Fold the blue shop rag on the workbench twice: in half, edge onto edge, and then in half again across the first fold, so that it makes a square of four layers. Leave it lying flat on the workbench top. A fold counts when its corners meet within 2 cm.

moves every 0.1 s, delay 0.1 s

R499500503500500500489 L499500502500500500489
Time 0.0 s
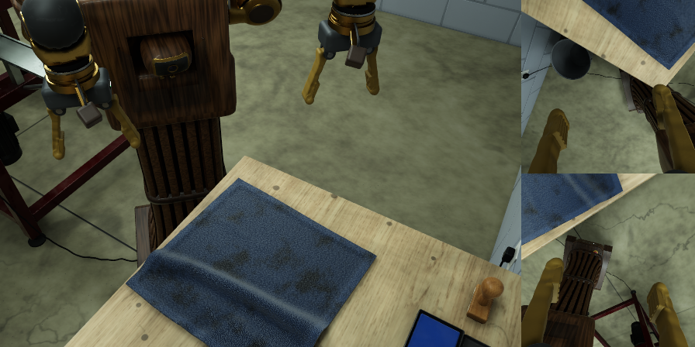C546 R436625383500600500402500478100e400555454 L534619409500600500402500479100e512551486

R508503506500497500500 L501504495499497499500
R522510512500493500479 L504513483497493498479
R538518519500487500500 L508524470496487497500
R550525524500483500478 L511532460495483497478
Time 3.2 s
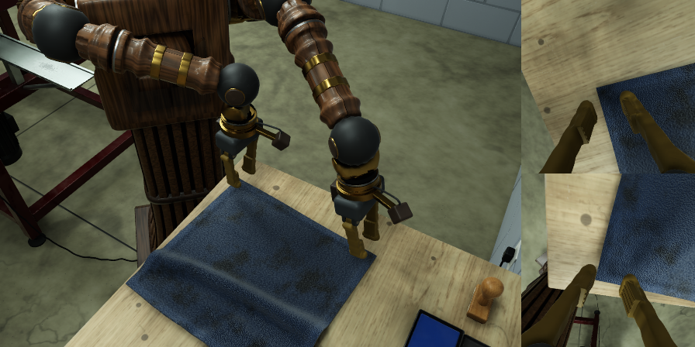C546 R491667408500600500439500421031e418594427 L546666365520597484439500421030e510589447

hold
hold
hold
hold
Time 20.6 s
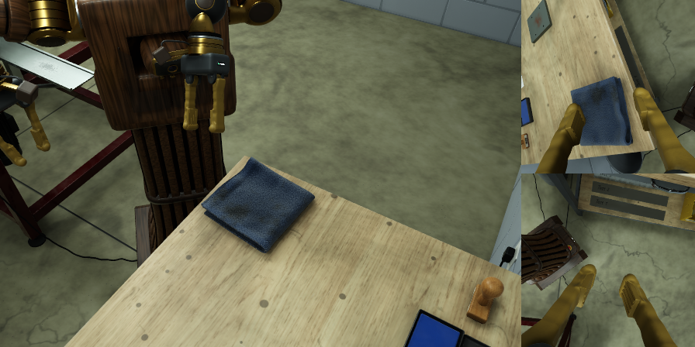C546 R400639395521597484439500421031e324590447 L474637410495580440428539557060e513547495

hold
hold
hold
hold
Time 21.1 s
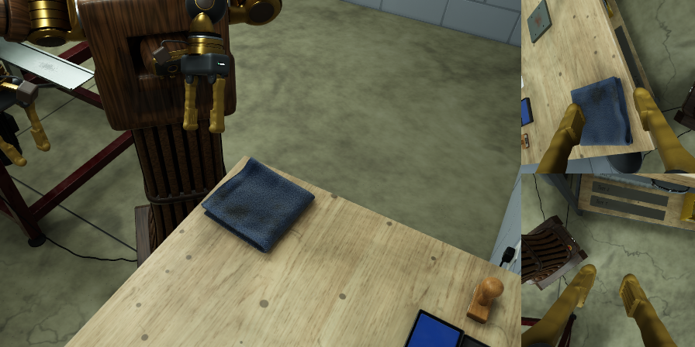C546 R400639395521597484439500421031e324590447 L474638410495580440428539557060e513547495

done
